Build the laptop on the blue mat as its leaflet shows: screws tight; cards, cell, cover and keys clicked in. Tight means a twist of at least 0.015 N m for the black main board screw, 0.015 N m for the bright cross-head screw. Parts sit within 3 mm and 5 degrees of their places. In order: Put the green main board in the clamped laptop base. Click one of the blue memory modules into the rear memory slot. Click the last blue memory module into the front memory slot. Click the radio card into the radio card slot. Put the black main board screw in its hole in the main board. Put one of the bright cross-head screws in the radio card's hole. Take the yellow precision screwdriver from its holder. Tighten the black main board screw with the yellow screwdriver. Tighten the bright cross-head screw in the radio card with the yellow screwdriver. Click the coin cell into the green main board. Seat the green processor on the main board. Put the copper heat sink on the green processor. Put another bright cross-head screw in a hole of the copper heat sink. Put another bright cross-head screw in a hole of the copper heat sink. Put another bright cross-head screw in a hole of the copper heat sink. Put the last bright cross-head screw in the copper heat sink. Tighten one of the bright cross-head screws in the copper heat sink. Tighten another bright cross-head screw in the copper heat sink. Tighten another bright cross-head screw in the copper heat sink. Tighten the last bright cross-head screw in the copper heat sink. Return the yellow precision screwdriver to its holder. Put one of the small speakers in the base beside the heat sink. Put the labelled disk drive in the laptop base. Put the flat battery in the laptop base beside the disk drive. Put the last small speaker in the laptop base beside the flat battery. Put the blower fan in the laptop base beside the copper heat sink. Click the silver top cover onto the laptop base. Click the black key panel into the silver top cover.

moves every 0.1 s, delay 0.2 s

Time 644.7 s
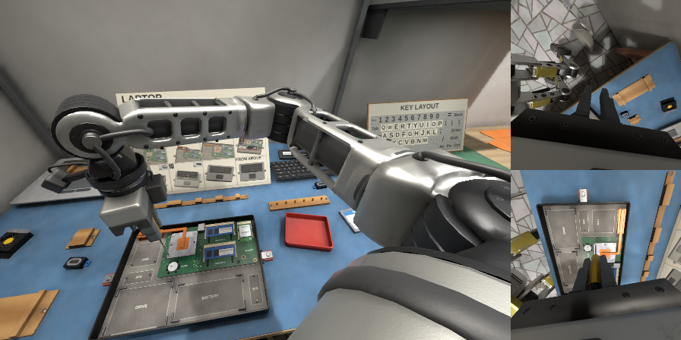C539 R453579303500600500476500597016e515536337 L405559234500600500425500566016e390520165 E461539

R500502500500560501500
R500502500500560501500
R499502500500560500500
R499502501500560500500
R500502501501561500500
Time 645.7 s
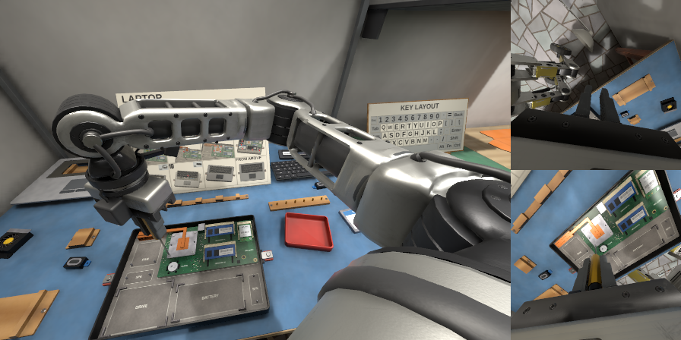C539 R453579303500600499596500472016e515537337 L405559234500600500425500566016e390520165 E461539

R500498500500453500500
R500500501500442500500
R499500500500441500500
R500500500500441500500
R500499500500440500500
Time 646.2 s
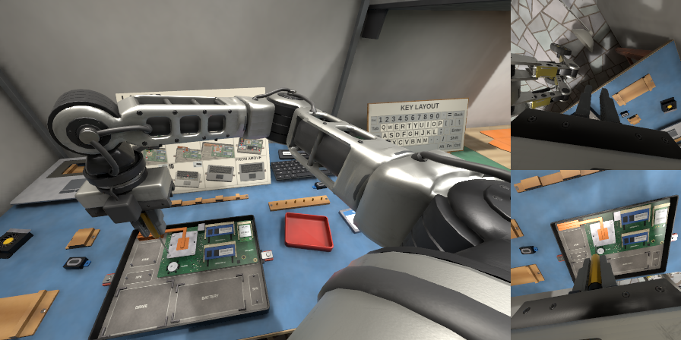C539 R453578303500600500598500518016e515537337 L405559234500600500425500566016e390520165 E461539

R500500500500440500500
R500500500500441500500
R500500500500441500500
R500500500500440501500
R500500500500440500500
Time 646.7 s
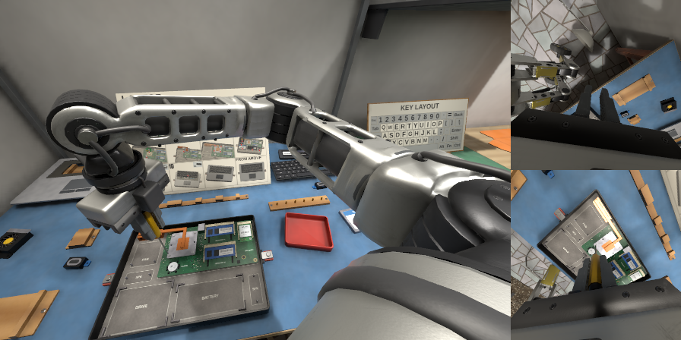C539 R453577303500600500516500599016e514536337 L405559234500600500425500566016e390520165 E461539

R500500500500441500500
R500500500500441500500
R500500500500440500500
R500500500500440500500
R500500500500440500500
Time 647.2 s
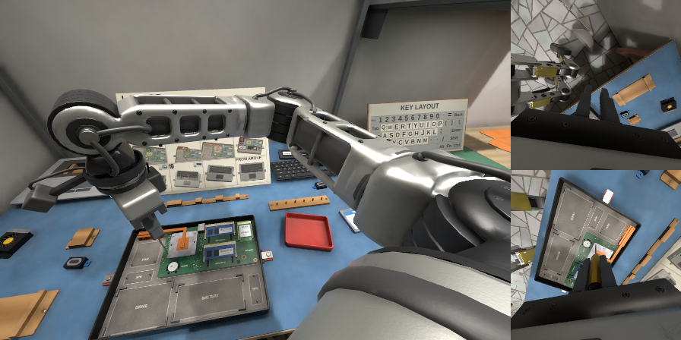C539 R453577303500600500426500567016e515536337 L405559234500600500425500566016e390520165 E461539

R500500500500440500500
R500500500500440500500
R500500500500441500500
R500499500500441500500
R500499500500440500500
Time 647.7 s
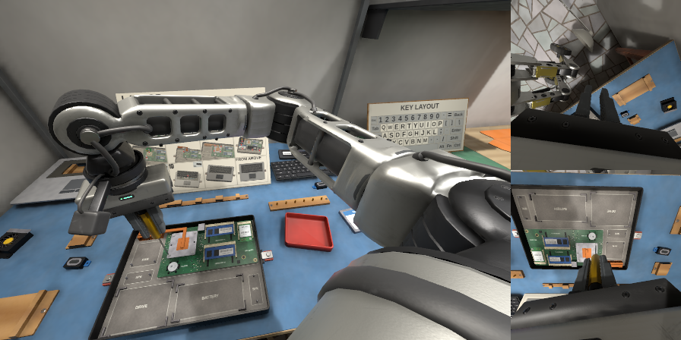C539 R453578303500600500413500452016e515536337 L405559234500600500425500566016e390520165 E461539

R500500500500444500500
R500500500500465500500
hold
R500500500501498500500
hold
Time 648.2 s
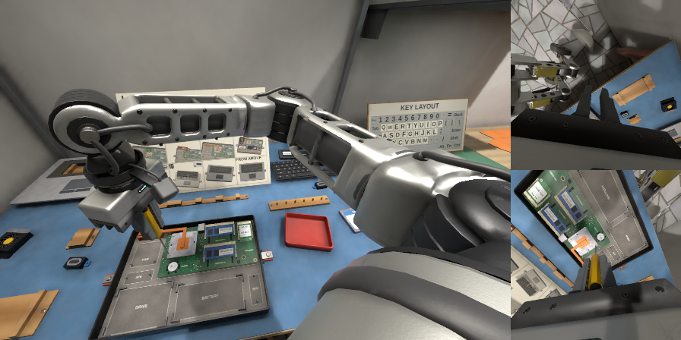C539 R453577303500600499479499402016e515536337 L405559234500600500425500566016e390520165 E461539

R500501500
R500504500
R500506500500504500500
R500505500500525500500
R501502500500547500500
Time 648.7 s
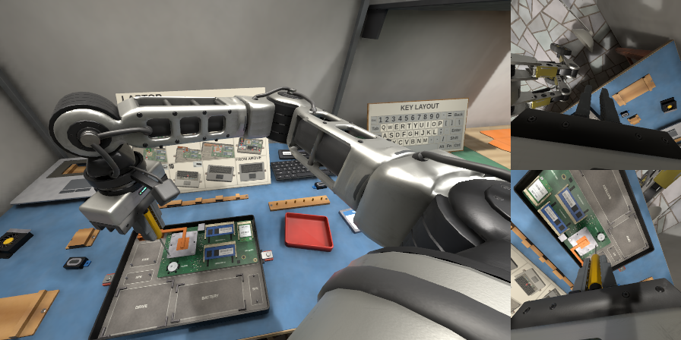C539 R453579303500600500480500402016e515536337 L405559234500600500425500566016e390520165 E461539

R500502500499558500500
R500502500499560500500
R500502500499560500500
R500502499500560500500
R500502499500560500500
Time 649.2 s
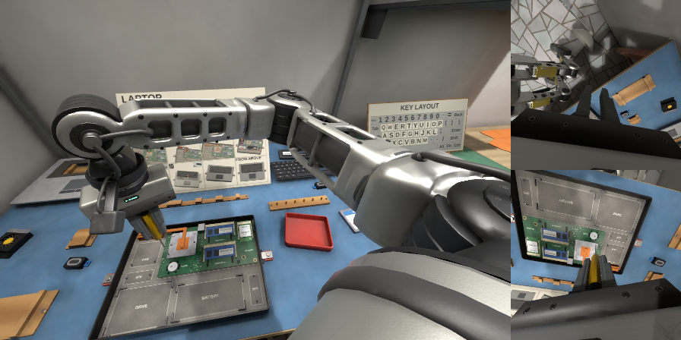C539 R453579303500600500416500446016e515537337 L405560234500600500425500566016e390520165 E461539

R500502500499560500500
R500502500499560500500
R500502500500561500500
R500502499500561500500
R500502500500560501500e502496501
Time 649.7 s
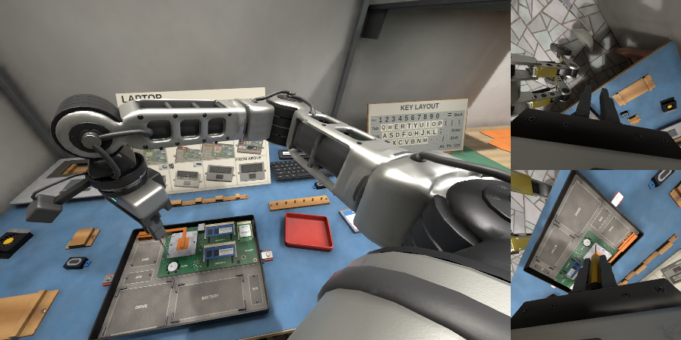C539 R453579303500600500414500551016e515537337 L405559234500600500425500566016e390520165 E461539

R500502500500560501500e503486502
R499502500500560500500
R499502500500560500500
R499502500500561500500
R500502500501561501500
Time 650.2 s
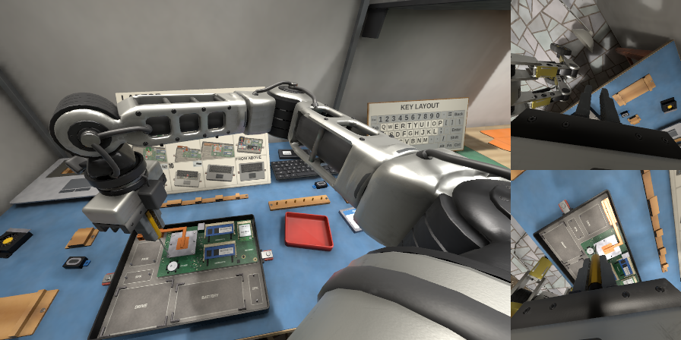C539 R453578303501600500520500598016e515534338 L405559234500600500425500566016e390520165 E461539

R500502500501560500500
R499502501500560500500
R500502501500561500500
R500502501501561500500
R500501501501556500500
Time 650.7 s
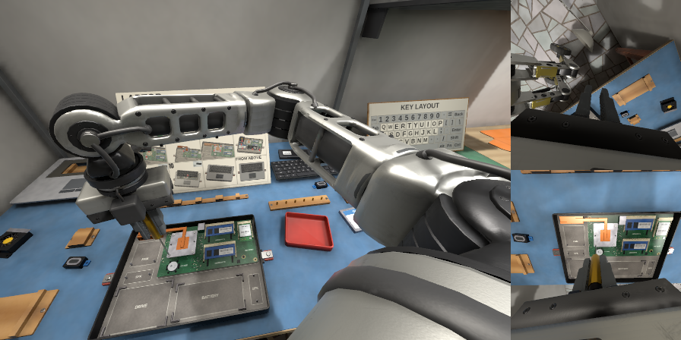C539 R453578302500600500593500536016e515534338 L405559234500600500425500566016e390520165 E461539

R500499501500535500500
R500496501500509500500
R500496500501478500500
R500498500500453500500
R500499500500442500500
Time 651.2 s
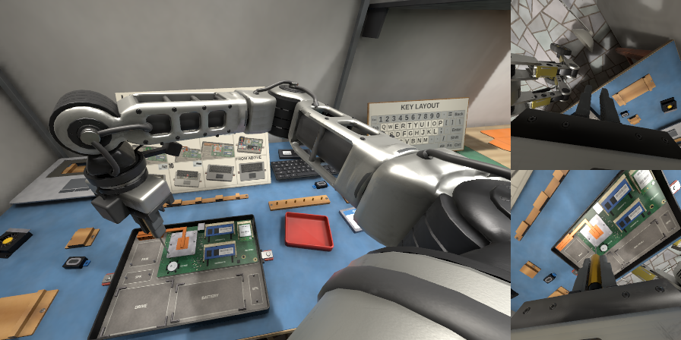C539 R453578303500600500593500463016e515533338 L405559234500600500425500566016e390520165 E461539

R500500500500441500500
R500500500500441500500
R500500500500441500500
R500500500500440500500
R500500500500440500500
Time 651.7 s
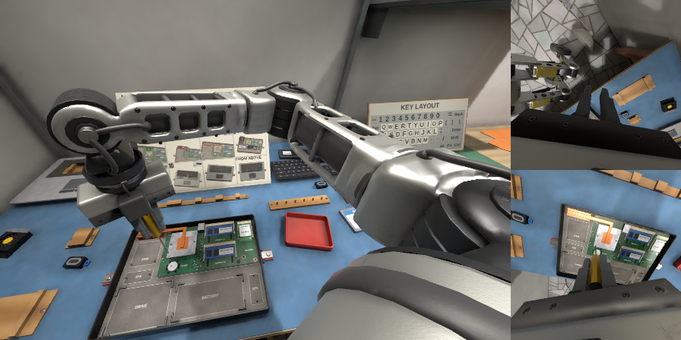C539 R453577303500600500581500558016e515533338 L405559234500600500425500566016e390520165 E461539

R500500500500441500500
R500500500500441501500
R500500500500440501500
R500500500500440500500
R500500500500440500500
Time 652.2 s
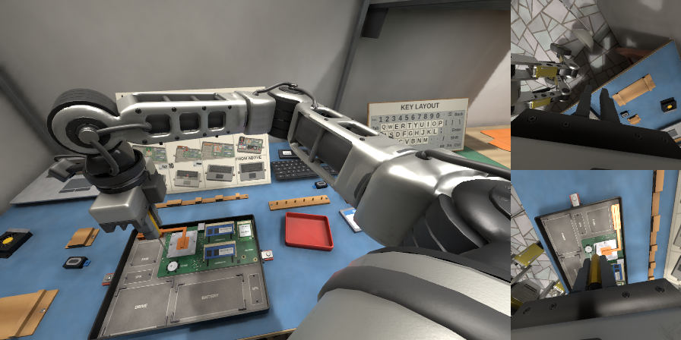C539 R453577303500600500472500596016e515534337 L405559234500600500425500566016e390520165 E461539

R500500499500440500500
R500500500500441500500
R500500500500441500500
R500499500500440500500
R500499500500440500500
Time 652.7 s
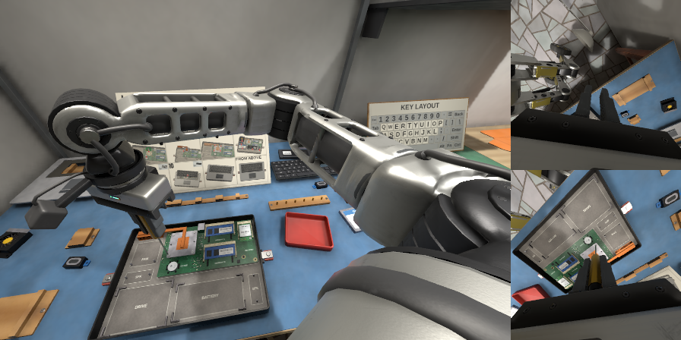C539 R453577303500600500401500517016e515534338 L405559234500600500425500566016e390520165 E461539

R500500500500440500500
R500500500500440500500
R500500500501441500500
R500500500501445500500
R500500500500465500500
